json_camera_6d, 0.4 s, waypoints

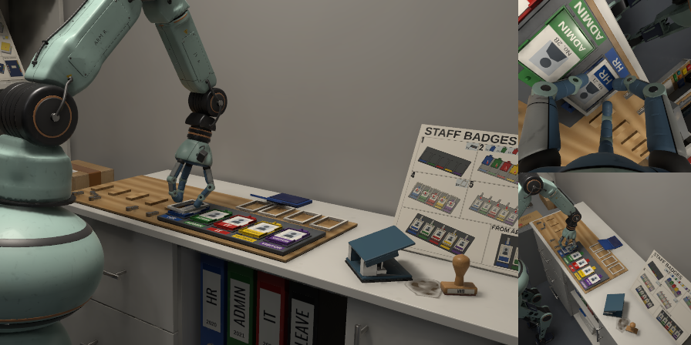R -187 66 1529, -24 97 0, -95 -23 21, 44, tips 0 -35 146, 19 11 143, -26 20 146. Base. Camera 477, 2 -97 -23
{"arm": {"position": [-0.187, 0.066, 1.529], "rotation": [-0.205, -0.048, -0.978, -0.950, -0.230, 0.210], "gripper": 0.044, "thumb": [0.000, -0.035, 0.146], "index": [0.019, 0.011, 0.143], "middle": [-0.026, 0.020, 0.146]}, "base": [0.000, 0.000, 0.000]}

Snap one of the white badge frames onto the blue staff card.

{"arm": {"position": [-0.184, 0.069, 1.531], "rotation": [-0.205, -0.047, -0.978, -0.950, -0.231, 0.210], "gripper": 0.029, "thumb": [0.000, -0.027, 0.144], "index": [0.018, 0.010, 0.143], "middle": [-0.019, 0.011, 0.143]}, "base": [0.000, 0.000, 0.000]}
